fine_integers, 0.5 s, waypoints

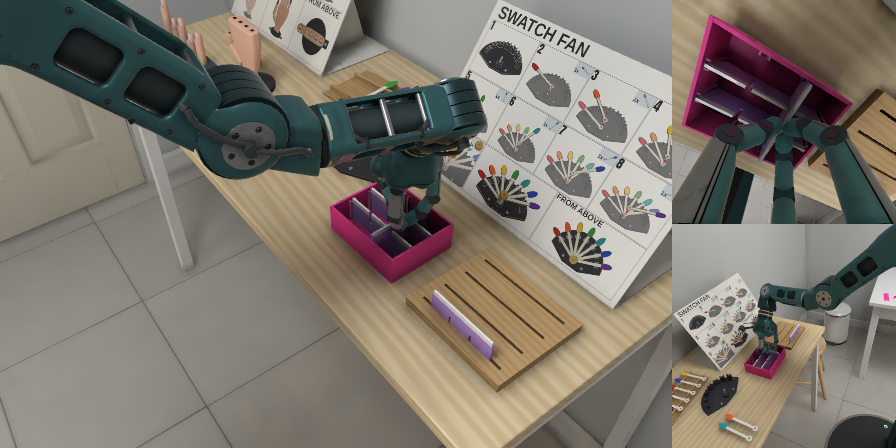R 531 -148 843, 2 3 -100, -26 -96 -3, 0, tips 0 -10 152, 6 3 151, -6 3 151. Base. Camera -47 -508 1474, 55 47 -69, 62 -78 -4
53087,-14842,84293,-30817,4125,-197,0,0,-1038,15243,583,337,15085,-590,340,15137,0,0,0

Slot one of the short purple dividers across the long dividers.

53118,-14854,83408,-30823,4121,-226,1286,0,994,14027,-1499,-853,13561,1427,-911,13595,-38,0,0
